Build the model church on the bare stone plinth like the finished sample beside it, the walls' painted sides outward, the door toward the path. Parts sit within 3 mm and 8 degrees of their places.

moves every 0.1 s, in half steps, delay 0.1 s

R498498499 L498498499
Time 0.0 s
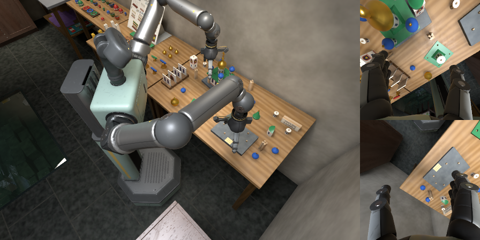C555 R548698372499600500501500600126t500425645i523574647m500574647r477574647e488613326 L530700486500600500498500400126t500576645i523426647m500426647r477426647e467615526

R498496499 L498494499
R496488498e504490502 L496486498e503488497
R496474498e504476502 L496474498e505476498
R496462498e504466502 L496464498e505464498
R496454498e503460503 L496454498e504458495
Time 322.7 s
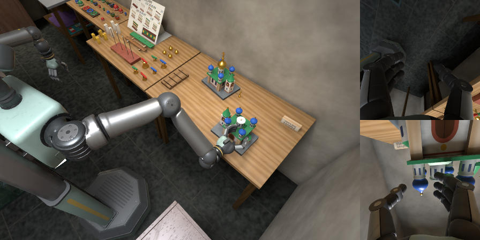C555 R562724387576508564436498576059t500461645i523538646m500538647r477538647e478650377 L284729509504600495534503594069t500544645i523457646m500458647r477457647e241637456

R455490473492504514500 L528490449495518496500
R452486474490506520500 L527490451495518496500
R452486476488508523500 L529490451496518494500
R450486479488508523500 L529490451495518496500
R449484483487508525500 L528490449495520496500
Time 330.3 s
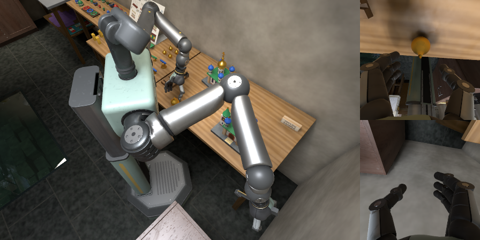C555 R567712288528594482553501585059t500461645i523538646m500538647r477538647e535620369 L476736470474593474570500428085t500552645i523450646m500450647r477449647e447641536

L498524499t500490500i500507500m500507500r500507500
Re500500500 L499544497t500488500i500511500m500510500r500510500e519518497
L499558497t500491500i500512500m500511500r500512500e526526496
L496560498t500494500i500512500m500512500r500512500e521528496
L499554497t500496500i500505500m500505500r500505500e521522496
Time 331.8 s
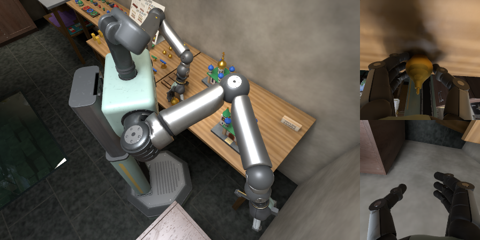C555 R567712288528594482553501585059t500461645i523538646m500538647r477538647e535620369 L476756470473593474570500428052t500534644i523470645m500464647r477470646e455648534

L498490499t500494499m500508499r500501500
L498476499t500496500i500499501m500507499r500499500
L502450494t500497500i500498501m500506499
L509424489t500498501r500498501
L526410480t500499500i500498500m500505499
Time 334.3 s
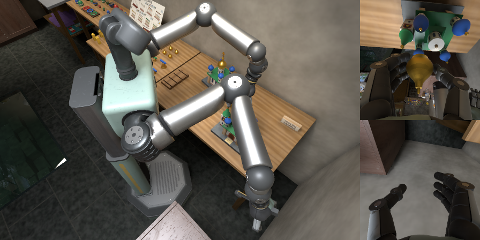C555 R568712288528594482553501585059t500461645i523538646m500538647r477538647e535620369 L562702413473593474570500428052t500535645i523471646m500466647r477471646e519615472

L525532482
L505526498t500497500
L498516504m500507499
L497508503t500496500
Lt500495499i500501500r500501500
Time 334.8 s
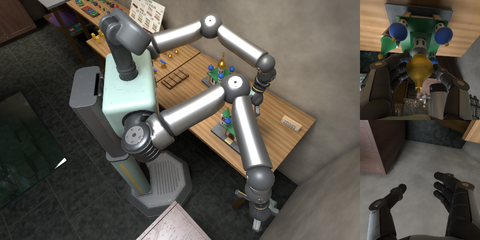C555 R568712288528594482553501585059t500461645i523538646m500538647r477538647e535620369 L570709407474593474570500428053t500535645i523471646m500465647r477470646e523621462

Lt500494499
Lt500495499
Lm500506499
Lt500496499
Lt500497499i500499500m500505499r500499500
Lt500498500
hold
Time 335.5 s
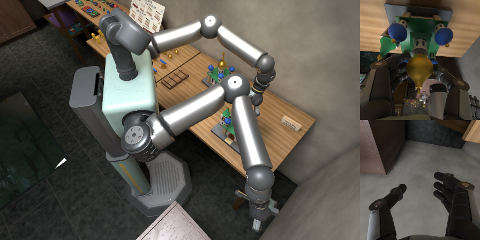C555 R568712288528594482553501585059t500461645i523538646m500538647r477538647e535620369 L570710407474593474570500428053t500535645i523471646m500465647r477471646e523621462

L494500504t500496500m500507499
Lt500494499i500501500r500501500
Lt500493499m500507499
L497498503
Lt500495499m500506499
Lt500496499
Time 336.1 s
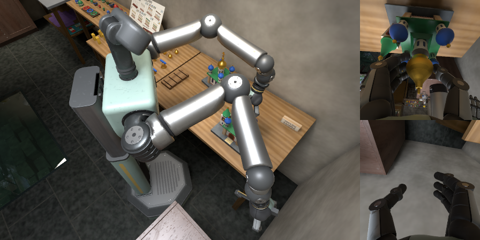C555 R568712288528594482553501585059t500461645i523538646m500538647r477538647e535620369 L569710408474593474570500428052t500535645i523471646m500465647r477471646e523621463

L496502498501500498500t500497500i500499501m500505500r500499501
L493506497502500496500t500498500i500499500
L494510500502500496500
L496510500i500499500r500499500
L497512501t500498500
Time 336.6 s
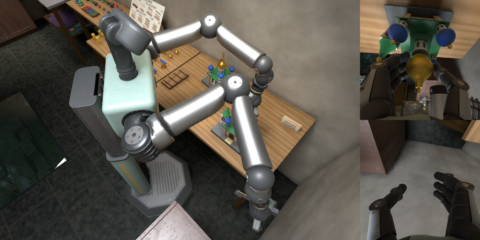C555 R568712288528594482553501585059t500461645i523538646m500538647r477538647e535620369 L569712408476594475570499428053t500535645i523471646m500465647r477470647e523622463

L497512501
L497510501
L496506500t500496500m500506499
Lt500496499r500501500
L497500503
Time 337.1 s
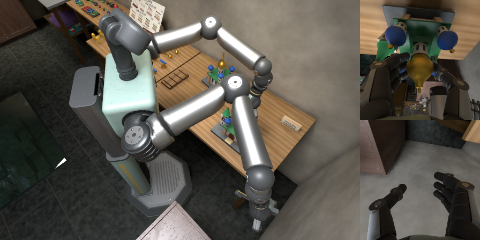C555 R568712288528594482553501585059t500461645i523538646m500538647r477538647e535620369 L569715407476594475570499428053t500536645i523470647m500466647r477469647e523623463

Lm500505499
hold
Lt500497500m500503500
Lt500499500m500501500
Lt500501500m500499500r500499500
L496498500i500499500
Lt500501500i500498500m500499500r500498500
Lt500501500m500499500r500498500
Lt500504500i500496500m500497500r500496500
Lt500507500i500491500m500494500r500491500
Lt500508500i500489500m500493500r500489500
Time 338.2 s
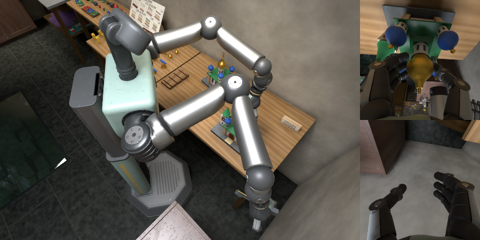C555 R568712288528594482553501585059t500461645i523538646m500538647r477538647e535620369 L569715407476594475570499428056t500538645i523468647m500464647r477468647e523624464

Lt500505500
hold
L497496503t500499500i500501500m500501500r500501500
L497486503t500495500i500506500m500505500r500506500
L497474501t500491500i500510500m500509500r500510500
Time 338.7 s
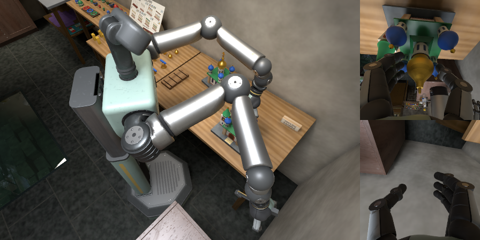C555 R568712288528594482553501585059t500461645i523538646m500538647r477538647e535620369 L569715408476594475570499428069t500544645i523458647m500458647r477458647e523623464

L499458508503492499500t500489500i500512500m500511500r500512500
L500446520503480497500t500488500i500512500m500512500r500512500
L506458548506458496500t500488500i500510500m500512500r500510500
L511482578509438495500t500495500i500505500m500506500r500505500
L515502595510424496500t500495500i500504500m500505500r500504500
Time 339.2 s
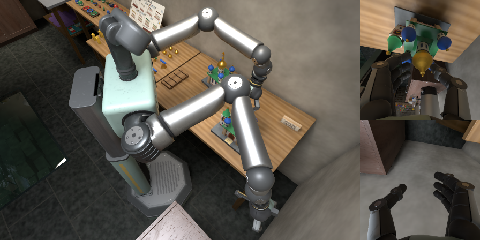C555 R567712287528594482553501585059t500461645i523538646m500538647r477538647e535620369 L570704415484595474584500446039t500530645i523474647m500473647r477474647e520618471

L517512596512416496500i500502500r500502500
L516518587513414499500t500499500i500501500m500501500r500501500
L515518580514412502500t500499500m500501500
L514516575516412504500t500498500e488504523
L514516575515412506500e491490511
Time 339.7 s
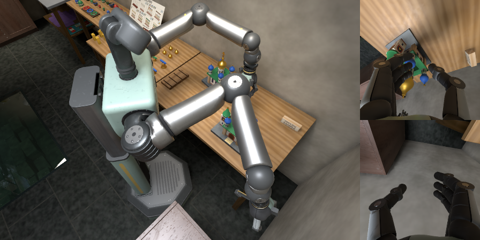C555 R568712288528594482553501585059t500461645i523538646m500538647r477538647e535620369 L575709439504598481597501523034t500527645i523476647m500476647r477476647e512624492

L516516572512414507500e499488497
L515520573511410509500e503496493
L515522573511410511500e512502481
L515528573507412514500e516510478
L516532572505412515500
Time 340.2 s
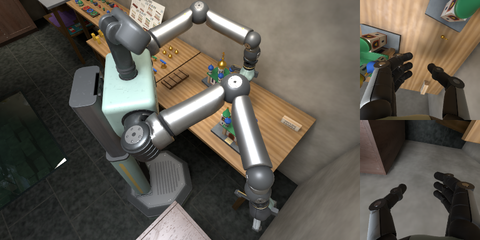C555 R567712288528594482553501585059t500461645i523538646m500538647r477538647e535620369 L579713458505600495556502583032t500526645i523476647m500476647r477476647e511622493

L516538572505412515500e523532471
L514550571501412513500e523540471
L515560567499412513500
L511572557497420512500
L507576540496434509500
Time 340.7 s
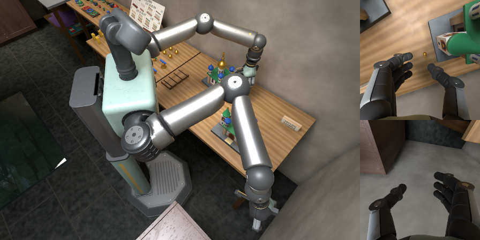C555 R568712288528594482553501585059t500461645i523538646m500538647r477538647e535620369 L584728479493600495468503595032t500526645i523476647m500476647r477476647e517632487

L502562522495454507500
L499542508497472503500
L497522501500486500500
L494512500
L494504500
